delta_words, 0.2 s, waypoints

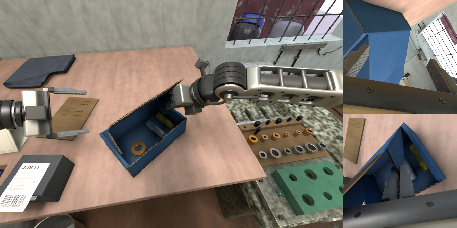R -2 326 320, -58 73 37, 81 44 40, 4. L -261 310 281, 80 41 43, -6 -67 74, 104. Base. Head 0 49. Camera 470, 0 75 66, 100 0 0

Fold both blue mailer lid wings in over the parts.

R left 1 up 1 tipleft 1 close 4 L right 1 away 2 tipnear 3 ccw 3 tipright 5 B500500500
